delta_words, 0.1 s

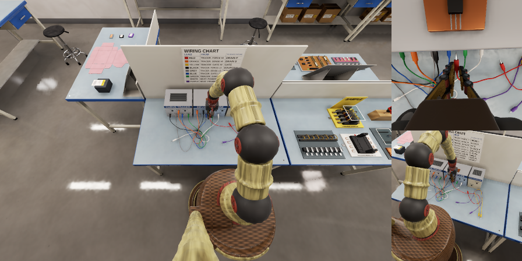R 119 980 623, 0 100 2, 100 0 1, 11. Base. Head 0 63. Camera 1084, 0 90 45, 100 0 0

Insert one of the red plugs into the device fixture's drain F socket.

R right 1 down 1 away 1 close 11 B500500500
